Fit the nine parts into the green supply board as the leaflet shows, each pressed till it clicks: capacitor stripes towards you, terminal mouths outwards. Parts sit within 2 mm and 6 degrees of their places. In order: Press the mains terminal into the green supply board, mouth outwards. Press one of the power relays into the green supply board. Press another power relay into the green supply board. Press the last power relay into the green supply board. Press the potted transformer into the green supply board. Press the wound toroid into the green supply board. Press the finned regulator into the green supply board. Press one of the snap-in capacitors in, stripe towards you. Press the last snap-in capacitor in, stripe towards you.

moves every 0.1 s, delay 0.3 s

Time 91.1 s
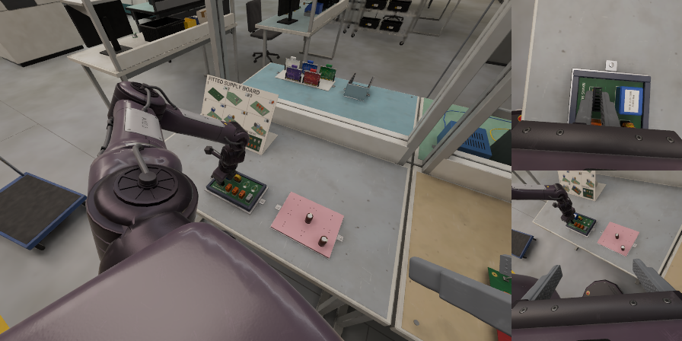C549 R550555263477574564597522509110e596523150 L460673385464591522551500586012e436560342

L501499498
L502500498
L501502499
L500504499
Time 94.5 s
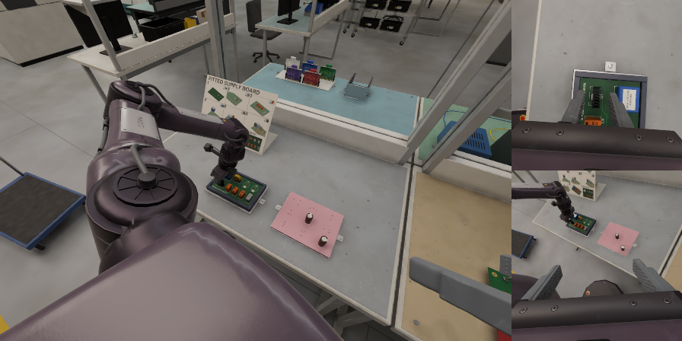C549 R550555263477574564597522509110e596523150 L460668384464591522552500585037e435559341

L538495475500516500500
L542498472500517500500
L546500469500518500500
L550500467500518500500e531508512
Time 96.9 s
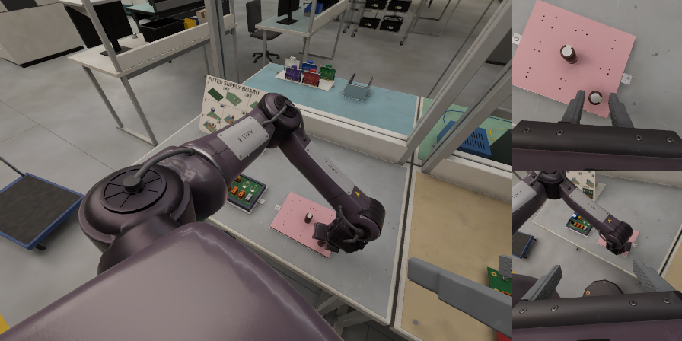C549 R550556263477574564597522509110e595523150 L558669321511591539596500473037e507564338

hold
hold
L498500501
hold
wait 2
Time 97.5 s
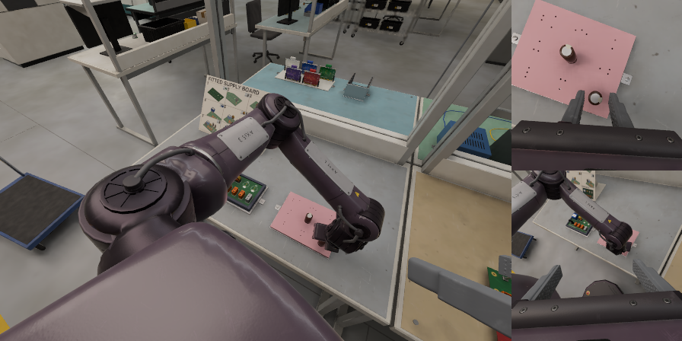C549 R550556263477574564597522509110e595523150 L558669321511591539596500473037e507565338

L498509500
L498518500
L499520499
L499515499
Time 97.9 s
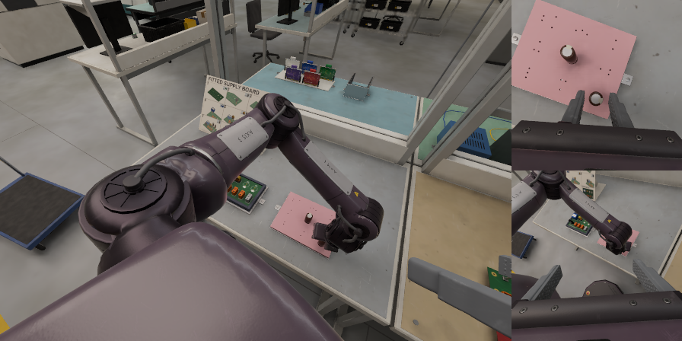C549 R550556263477574564597522509110e595523150 L558669321511591539596500473037e506565338

L499509500
L499504500
hold
hold
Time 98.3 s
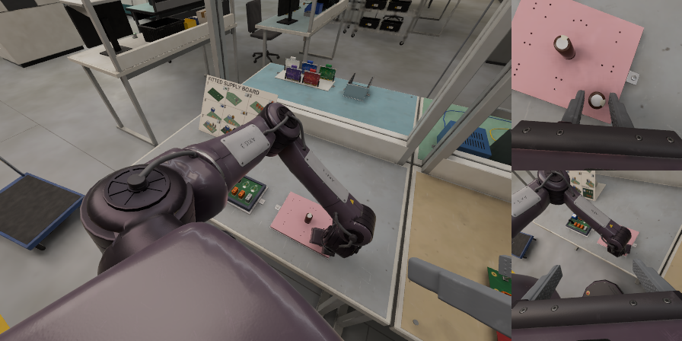C549 R550556263477574564597522509110e595523150 L558678321511591539596500473037e507569336

hold
L499499500500500500463
hold
hold
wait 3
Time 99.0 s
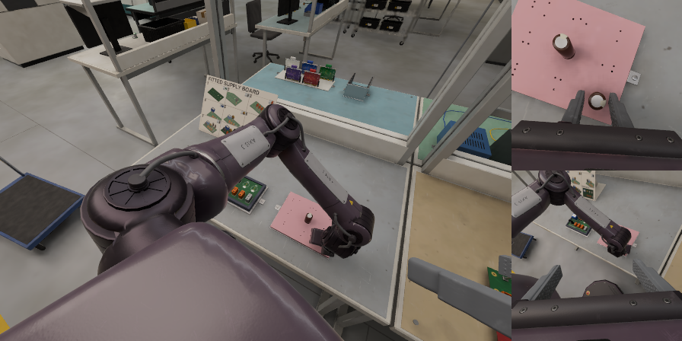C549 R550556263477574564597522509110e595523150 L558678321511591539596500473037e507570336

L499494500
L499486500e501490502
L498478500500501500500
L497473501500503500500
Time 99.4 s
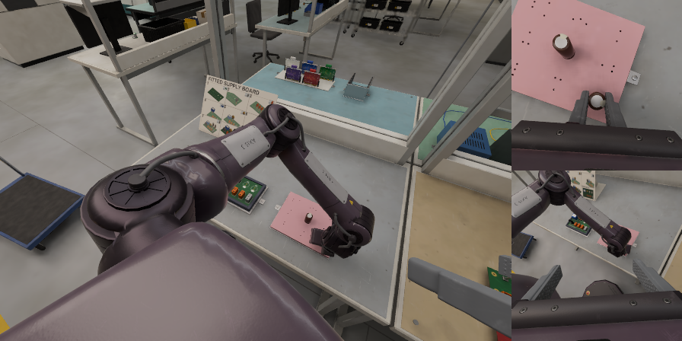C549 R550556263477574564597522509110e595523150 L558678321511591539596500473023e507570336

L493473506500508500500
L485476514500514500500
L478481521500519500500
L472487526500522500500
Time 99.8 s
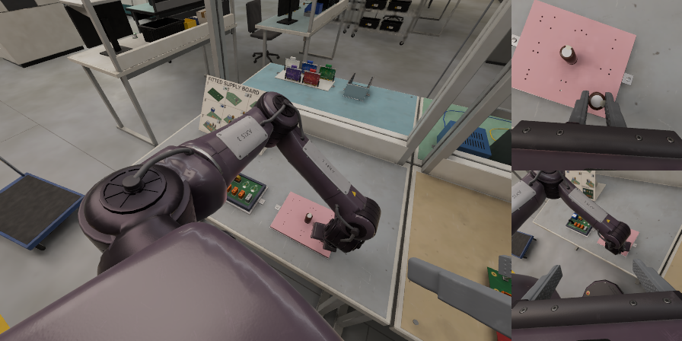C549 R550556263477574564597522509110e595523150 L557668322513591538595500469023e506564338

L467492529500523500500e427490518
L464495532500523500500e418495510
L462497535500523500500e417495501
L460497536499524499500e414499489
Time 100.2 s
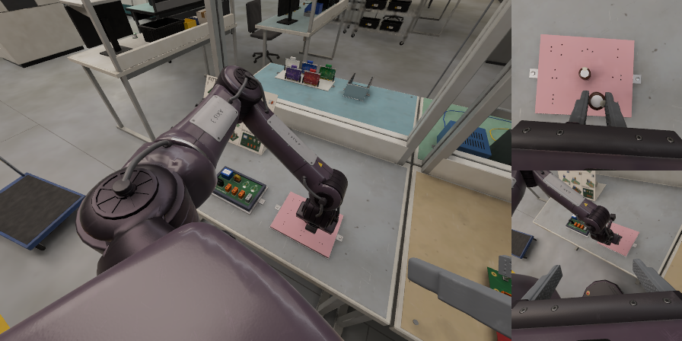C549 R550556263477574564597522509110e595523150 L547661331523591533582500443023e487555347

Re500500502 L457497538500525499500e416508478
L455497540501525500500e430508472
L454497541501525500500
L455497540500525500500
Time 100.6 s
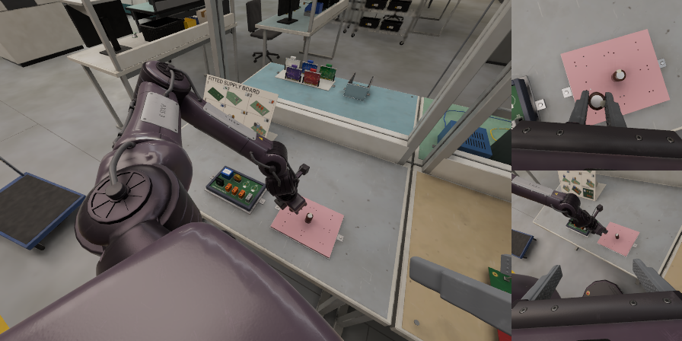C549 R550555263477574564597522509110e596523150 L531659347533592522557499418023e450553347

L457497538500525500500
L459497535501524500500
L462498532501523501500
L465501529500524501500
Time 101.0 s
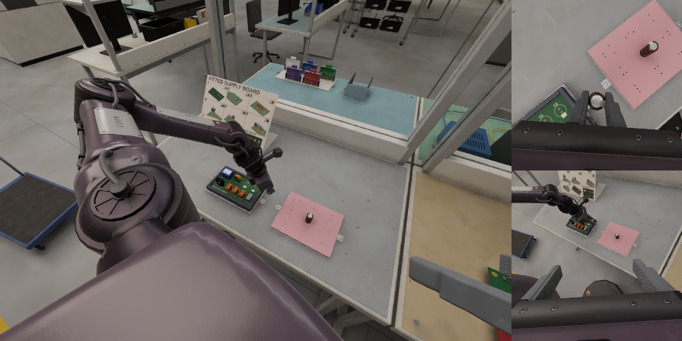C549 R551555263477574564597522509110e596523150 L511658365540591509522500402023e425555336

L470505524500522500500
L478511518500516500500
L485518511500510501500
L493523505501505500500
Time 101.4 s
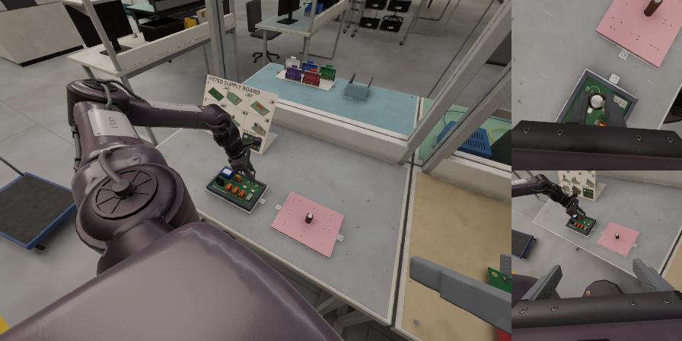C549 R551555263477574564597522509110e596523150 L495659380541591494486500401023e423555334

L498523500
L499517498
L499511498
L500505499
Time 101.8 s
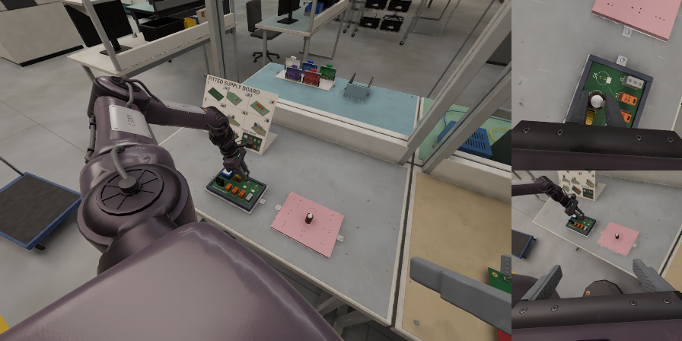C549 R551555263477574564597522509110e596523149 L489668384539591489473500404023e430556339

L500502499
hold
hold
hold
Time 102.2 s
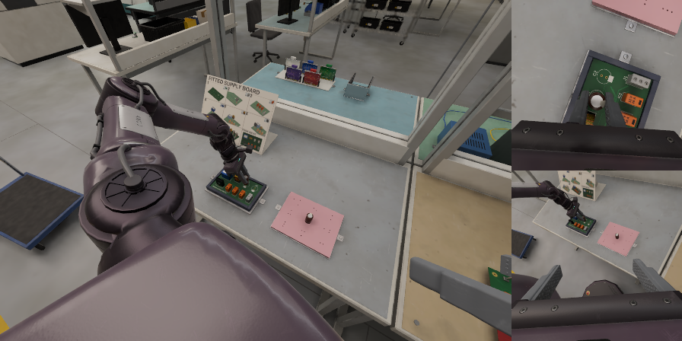C549 R550555263477574564597522509110e596523150 L489672384540591489473500404023e433557340

hold
hold
L501498498
hold
L500498498
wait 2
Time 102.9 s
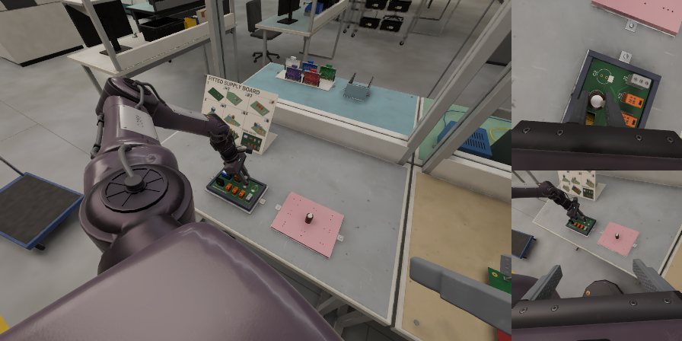C549 R551555263477574564597522509110e596523150 L489672384539591489473500404023e433557340

L500502498
L500504498
L500503499
hold
L499499499
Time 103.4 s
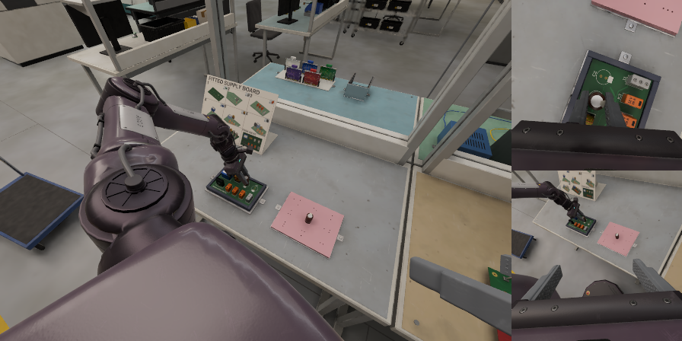C549 R550555263477574564597522509110e596523150 L489673384539591489473500404023e433558340

L498499499
L498499498
L499499497
L500500497500500501500
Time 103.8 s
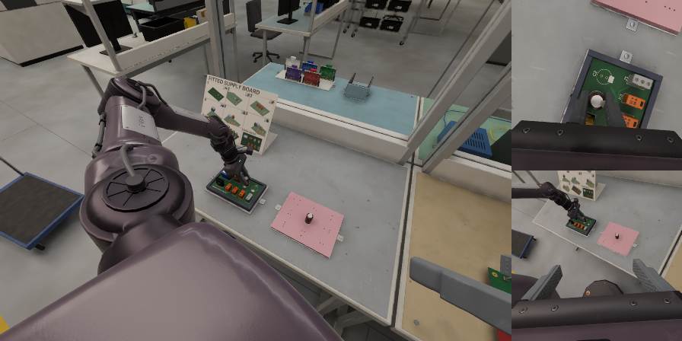C549 R550555263477574564597522509110e596523150 L489674384540591489473500404023e434558341

L502500498
L501502498
L499504499
hold
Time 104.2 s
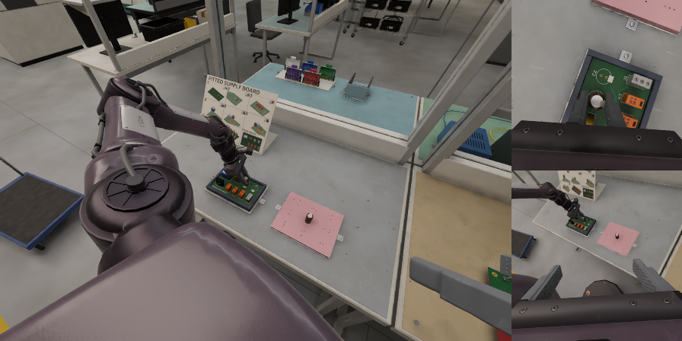C549 R550555263477574564597522509110e596523150 L489674384539591490473500404023e434558341

hold
hold
hold
L499504499
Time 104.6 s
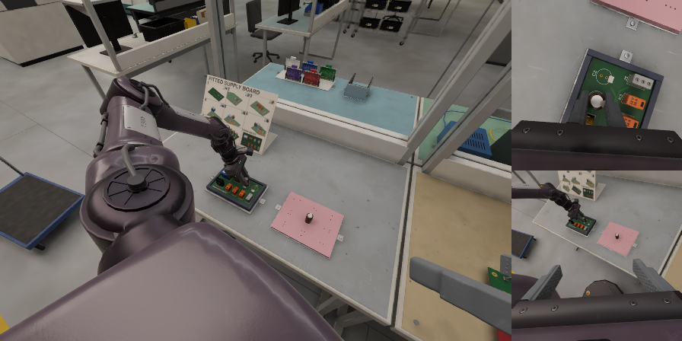C549 R551555263477574564597522509110e596523150 L490675384539591489473500404023e434558341

L499506499
L499508499
L499510499
hold
L499510499
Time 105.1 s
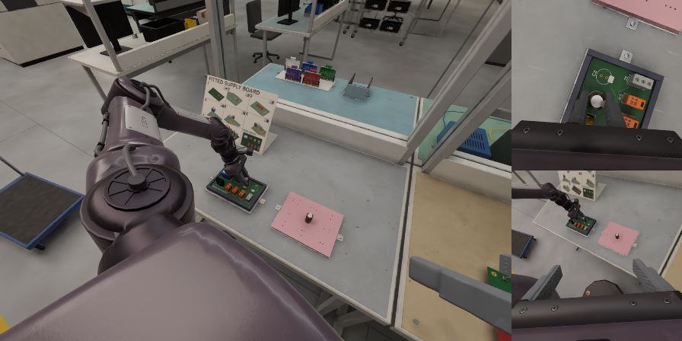C549 R551555263477574564597522509110e596523151 L490675385540591489473500404023e435559342

L499508498
L499505498
L499503498
L499502498
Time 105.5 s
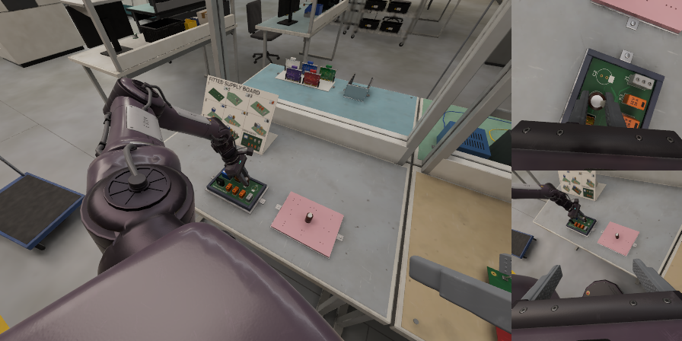C549 R551555263477574564597522509110e596523151 L490675385540591489473500404023e436559343

hold
hold
hold
hold
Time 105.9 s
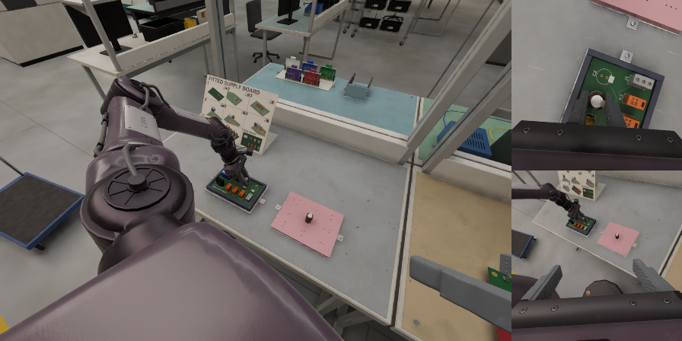C549 R551555263477574564597522509110e596523150 L490675384540591489473500404023e435558342

L499502499500500501514
hold
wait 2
L501497499
L500489498
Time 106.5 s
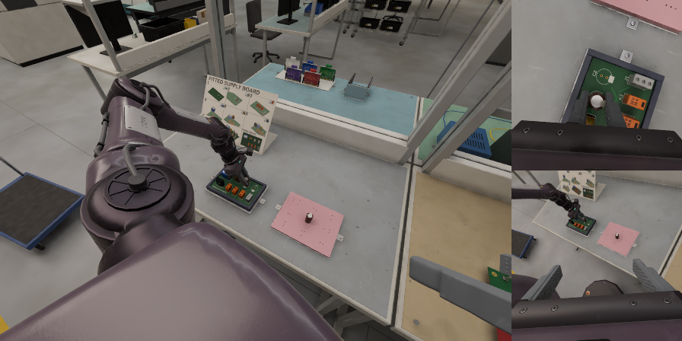C549 R551555263477574564597522509110e596523150 L489675384540591489473500404026e435559342

L500480497
L501474497
L504473496500501500500
L514479490500502500500
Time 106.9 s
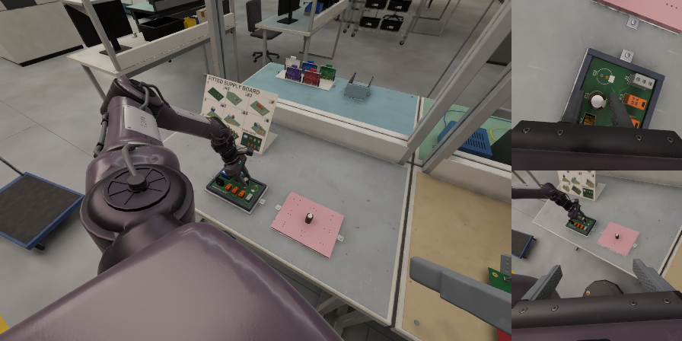C549 R550555263477574564597522509110e596523149 L489674384539591489473500404037e434558341

L525486482500504500500
L533491476500505500500
L537495473500505500500
L542498469500505500500
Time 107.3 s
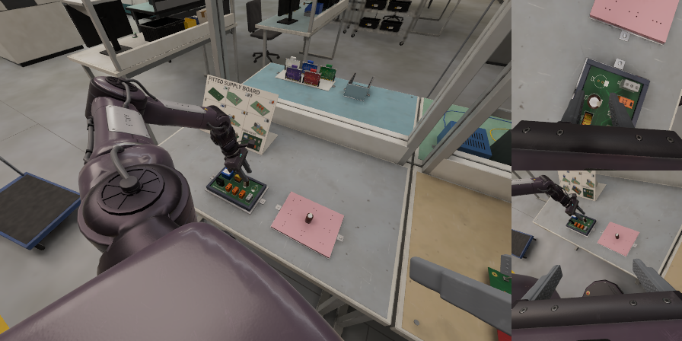C549 R551555263477574564597522509110e596523150 L493664382539591489472500404037e429556338

L546500466500505500500
L549500465500505500500
L550500464500505500500e532502514
L548500465500505500500e534500512
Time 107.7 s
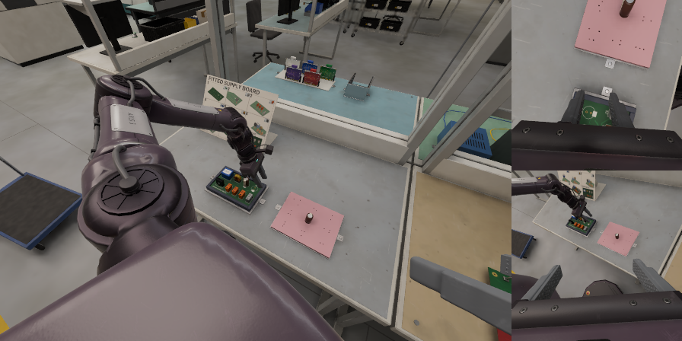C549 R551555263477574564597522509110e596523150 L509662371538591486465500406037e433556340

L545500468500505500500e536502511
L541502470500505500500
L536503473500505499500
L529506478500505499500
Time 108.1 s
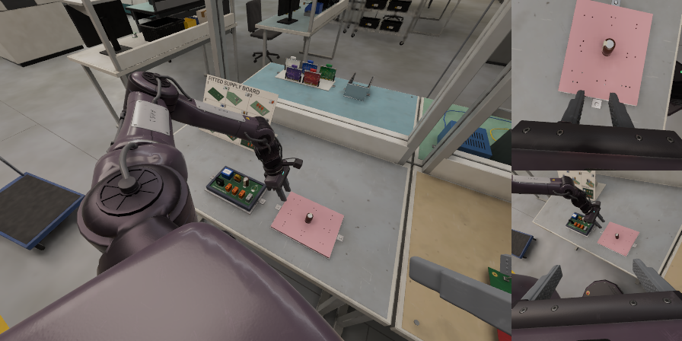C549 R550555263477574564597522509110e596523150 L530662356536592483458500409037e445557346

L522508483500504500500
L514509489
L506509494
L501507497
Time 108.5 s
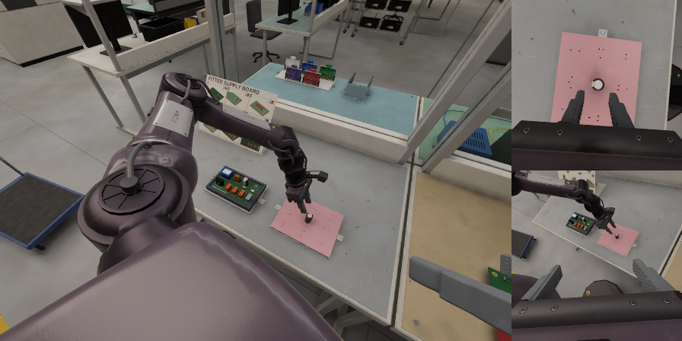C549 R550555263477574564597522509110e595523150 L546664344535591480451500413037e459559349

L499503500
hold
hold
hold
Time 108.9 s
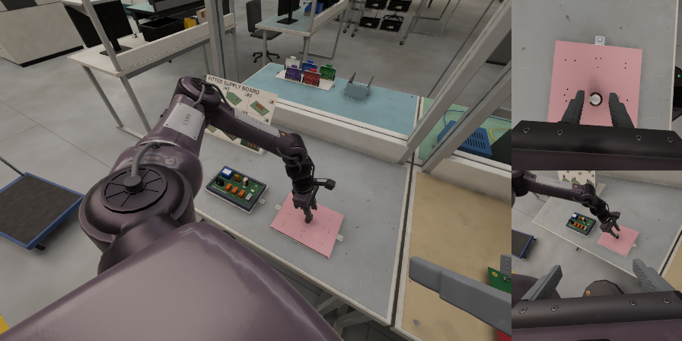C549 R550555263477574564597522509110e595523150 L550668341535592479449500414037e464561349

hold
hold
L499500499
hold
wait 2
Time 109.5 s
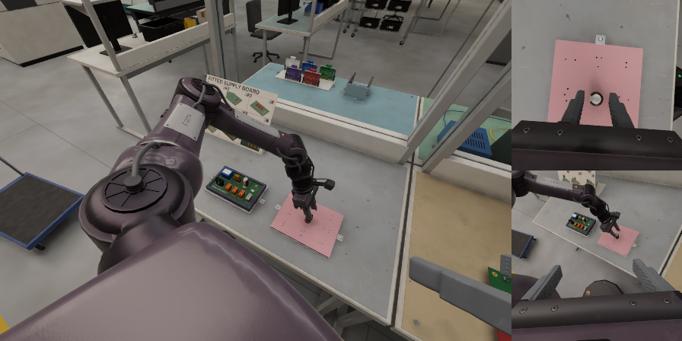C549 R550555263477574564597522509110e595523150 L550669342535591479449500414037e464561349

L499509499
L499518499
L499519499
L500515500
L500509499
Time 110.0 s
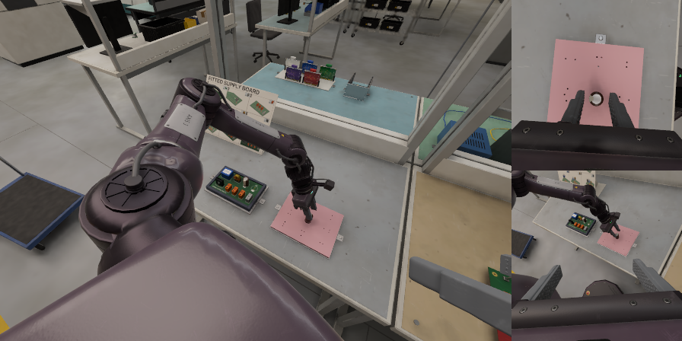C549 R550555263477574564597522509110e595523150 L550670342535591479449500414037e465562349

L499503499
hold
hold
hold
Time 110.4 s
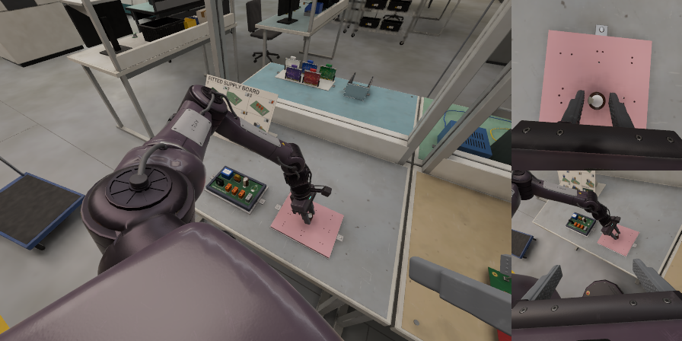C549 R550555263477574564597522509110e595523150 L550677341535591479449499414037e468566348

hold
L500500499500501500463
hold
hold
hold
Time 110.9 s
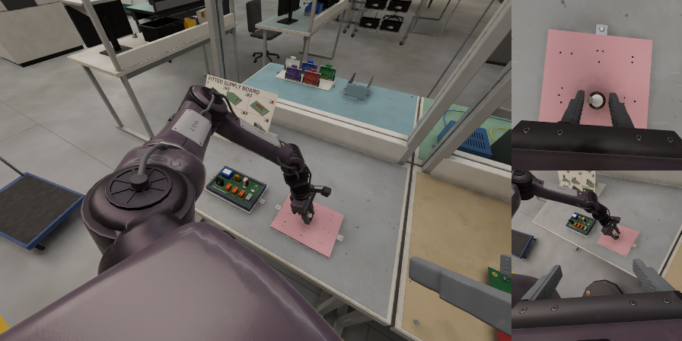C549 R550555263477574564597522509110e595523150 L550678342535591479449500414037e468566348

hold
hold
hold
hold
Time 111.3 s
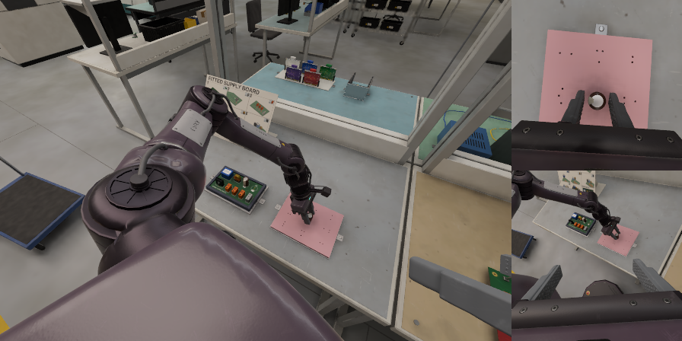C549 R550555263477574564597522509110e595523150 L550678342534591479448500414030e468566348

L499494499
L499485499
L499477501500497500500
L497474502500491500500
L492478506500481500500
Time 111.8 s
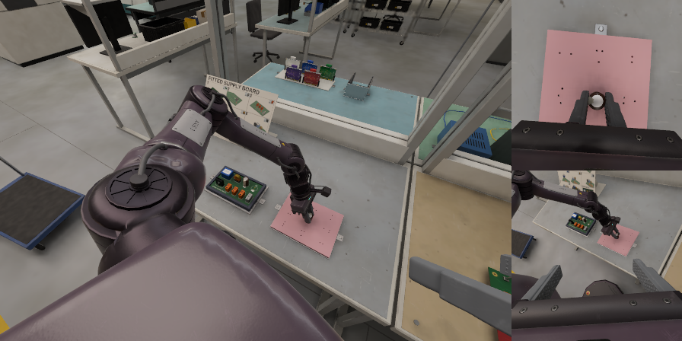C549 R550555263477574564597522509110e595523150 L550677341534591479448500414023e468565348

L486485512500470500500e475493498
L482491516500462500500
L481494517501459500500
L479497517501459500500
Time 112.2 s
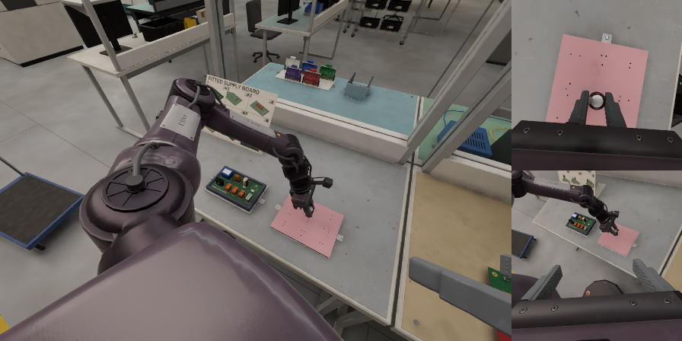C549 R550555263477574564597522509110e595523150 L549667343537591485462500407023e460561349

L477498518500459500500
L475498519500459500500
L473499521500459500500
L470500521500459500500
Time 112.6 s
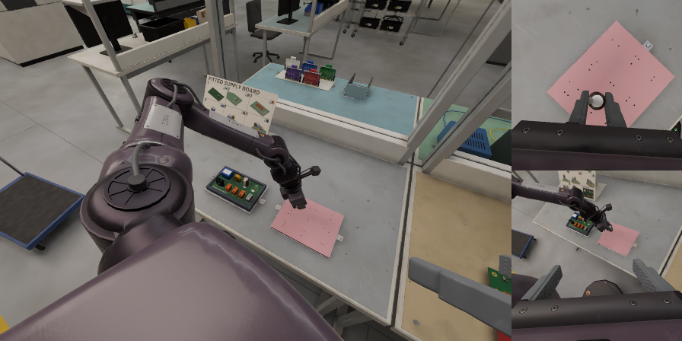C549 R550555263477574564597522509110e596523150 L541665351539591509522500402023e449561347

L468499521501458500500
L467499521501458500500e505500502
L468499521500459500500e511499503
L470499519500459500500
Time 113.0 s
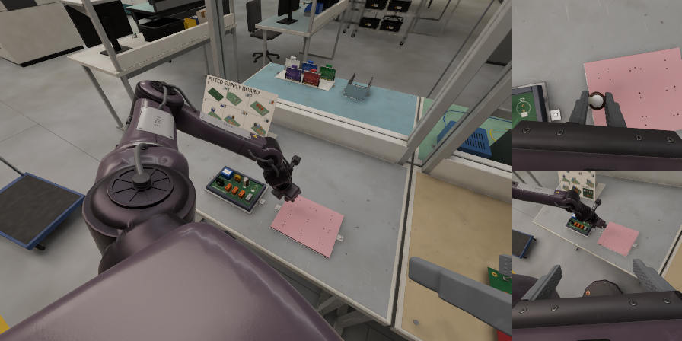C549 R550555263477574564597522509110e596523150 L529665361527592530575500434023e445561345

L471499516500459501500
L473500514500458501500
L475501513500458500500
L476503510499459500500
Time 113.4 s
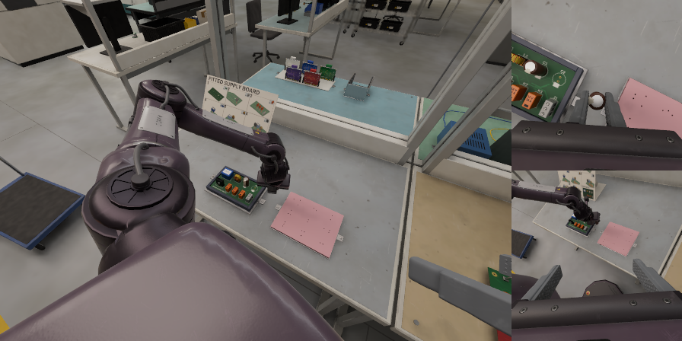C549 R550555263477574564597522509110e596523150 L515665370504591541600499492023e447561346

L478504509499459501500
L481506507500464501500
L485508505501471500500
L490510503500480500500
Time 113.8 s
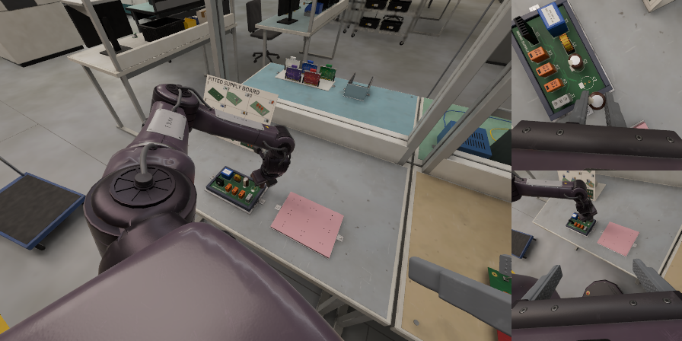C549 R550555263477574564597522509110e595523150 L503665376479592534585499552023e454564347

L495510501500490500500
L499508499500496500500
L499504498
L500501498
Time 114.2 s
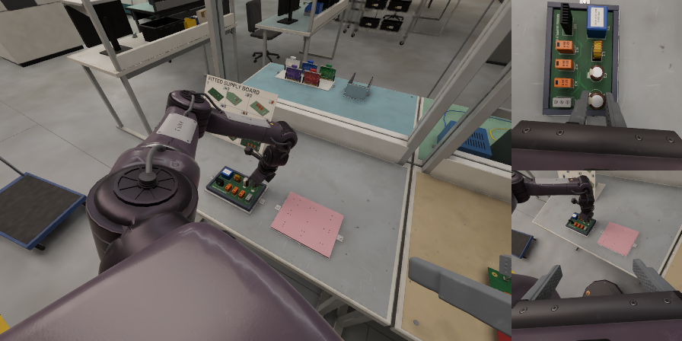C549 R550555263477574564597522509110e595523150 L496669379466591522554500584023e460568347

hold
hold
hold
L500502499
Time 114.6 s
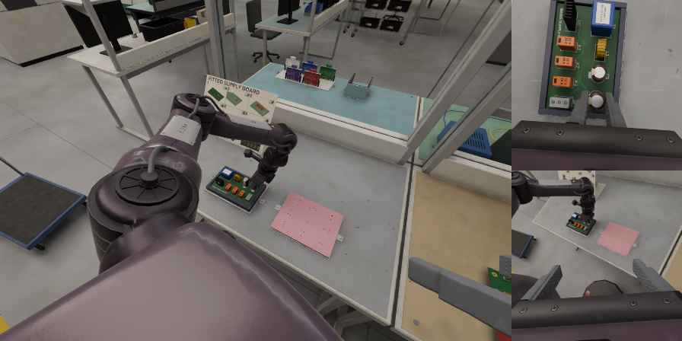C549 R550555263477574564597522509110e595523150 L496672379465591520551500586023e461569347

L500504500
L500503500e506498501
Le505497501
hold
L498499499
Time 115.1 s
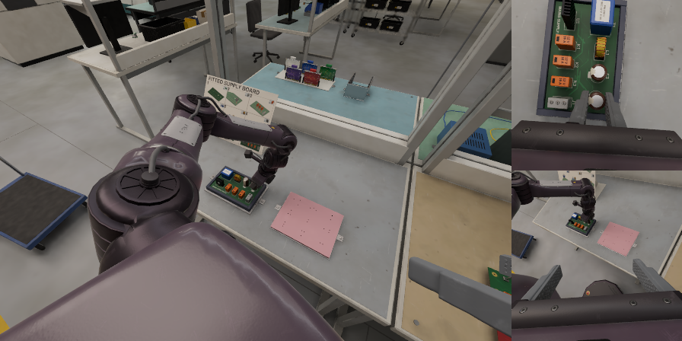C549 R550555263477574564597522509110e596523150 L496674380465591520551501586023e462570347

L498499498
L499499497
L501499497
L501500498
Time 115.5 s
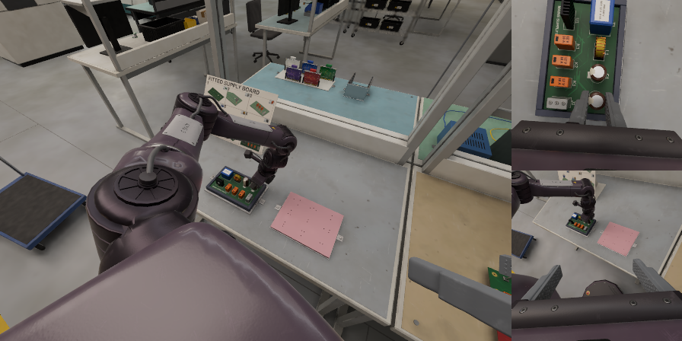C549 R550555263477574564597522509110e595523150 L496674380465591520551500586023e462569347

L500502499
L499504500
hold
hold
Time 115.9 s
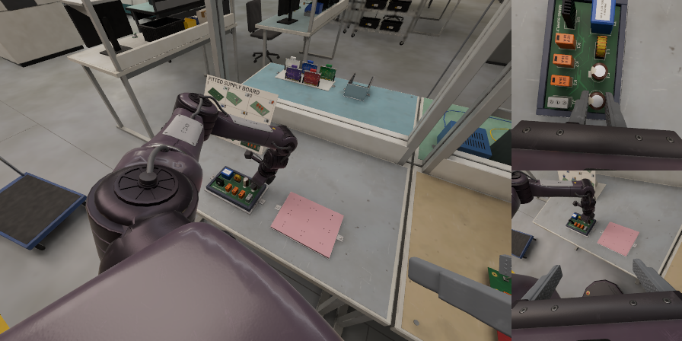C549 R550555263477574564597522509110e595523150 L496674379465591520551500586023e463569347

hold
L499501500
L499498500
L499496500
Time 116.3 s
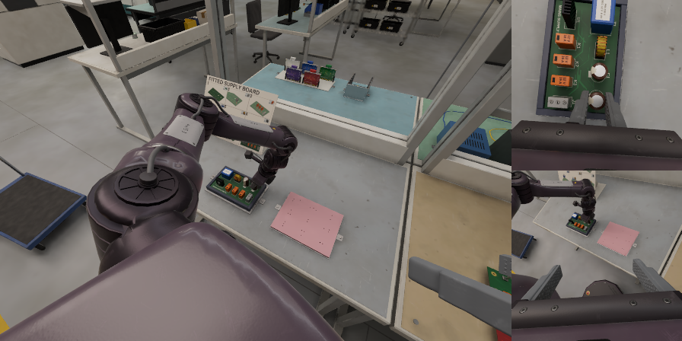C549 R550555263477574564597522509110e596523151 L496674380465591521551500586023e463569348

hold
L499497498
hold
hold
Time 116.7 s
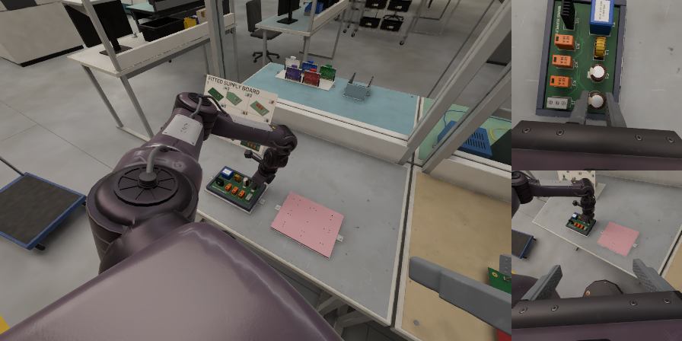C549 R550555263477574564597522509110e595523149 L496673379465591520551501586023e462569347

hold
L500500499
L500502499
hold
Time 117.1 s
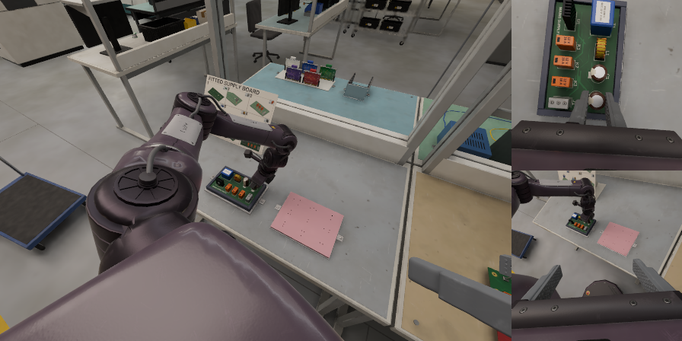C549 R550555263477574564597522509110e596523150 L496673380465591520551500586023e462569348

L499500498
L500499498
L501499498
L501499499
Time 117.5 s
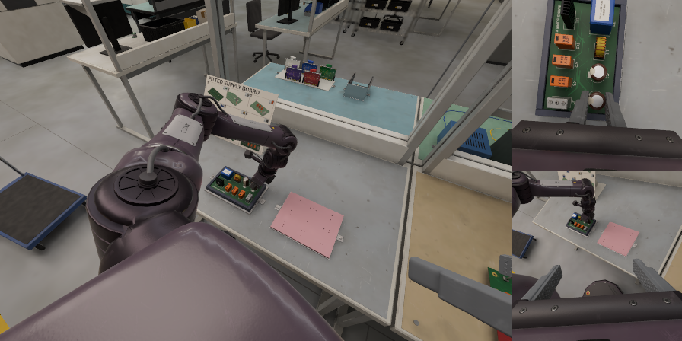C549 R550555263477574564597522509110e595523150 L496674380465591520551500586023e462569347

L500500500
L499500500
L498500500
L498502499
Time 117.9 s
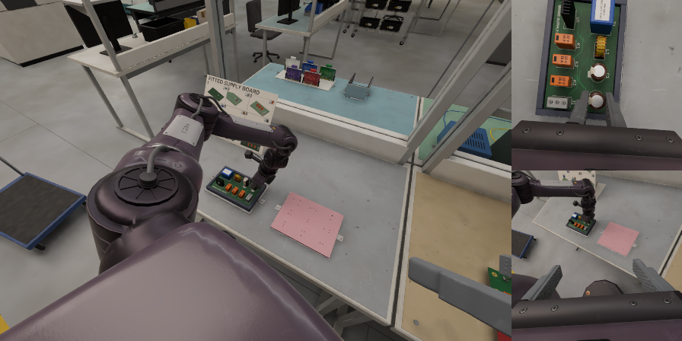C549 R550555263477574564597522509110e596523150 L497674380465591520551501586023e463569347

L499504498
L500503498
hold
L500501499
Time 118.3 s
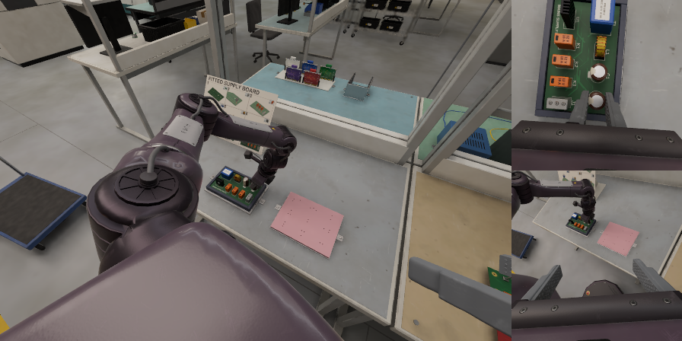C549 R550555263477574564597522509110e596523150 L496675380465591520551500586023e463569347

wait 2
L500504499
L500506499
L500508499
L500510499
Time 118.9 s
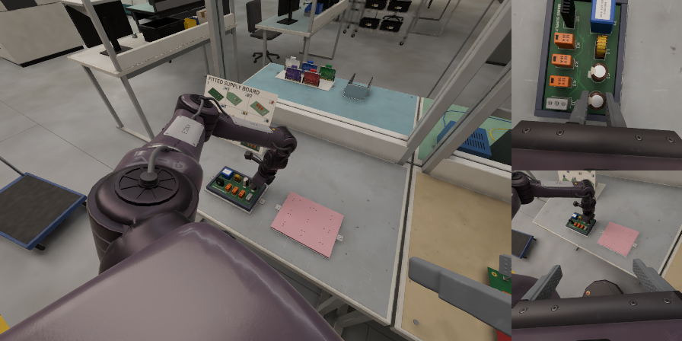C549 R550555263477574564597522509110e596523150 L496675380465591520551500586023e463570348

L500510499
hold
L500508499
L500506499
